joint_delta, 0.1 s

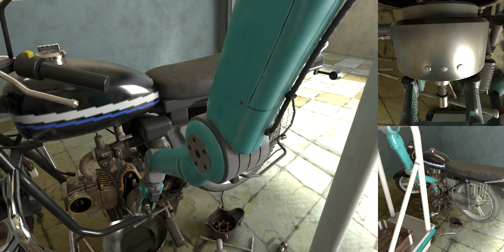R joints 11 14 45 19 -47 -8, 819 -44 378, 27 19 -94, -23 -94 -26, 41. Camera 257 211 1039, 65 -57 -49, -68 -73 -5

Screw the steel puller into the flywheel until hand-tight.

R423500512260494704500
